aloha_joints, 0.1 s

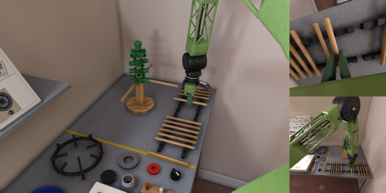R joints 11 61 112 0 7 127, 781 -136 27, 1 0 -100, -67 74 -1, 10. Torso joints 871. Base. Camera 24 465 688, 76 -35 -54, -43 -90 -3
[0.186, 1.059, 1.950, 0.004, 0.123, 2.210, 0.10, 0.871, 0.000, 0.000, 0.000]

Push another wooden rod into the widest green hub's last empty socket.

[0.167, 0.997, 1.937, -0.011, 0.206, 2.246, 0.00, 0.871, 0.000, 0.000, 0.000]
